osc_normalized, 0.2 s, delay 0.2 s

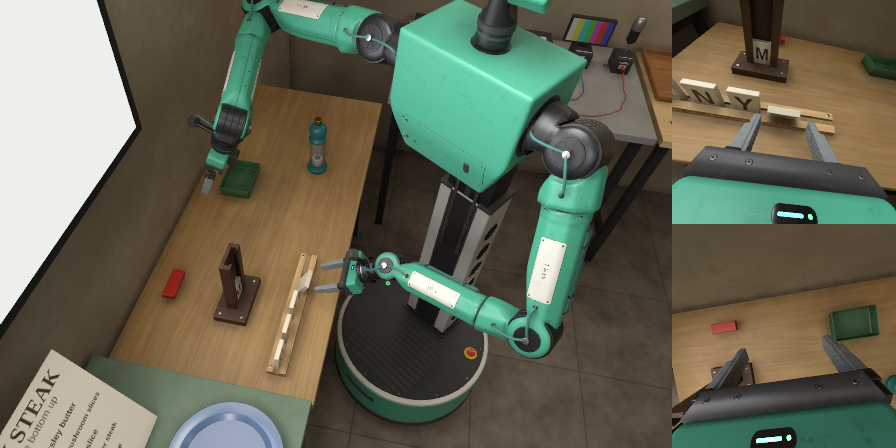R 449 -485 254, 20 -28 -94, -81 -59 1, 110. L 373 -125 76, 49 -70 -52, -82 -58 0, 66. Base. Camera 953 454 1281, -47 -44 -77, -72 69 5

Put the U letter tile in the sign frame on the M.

[0.000, 0.000, 0.000, 0.000, 0.000, 0.000, -1.00, 0.064, -0.086, -0.055, 0.003, 0.015, -0.014, -0.20, 0.000, 0.000, 0.000]
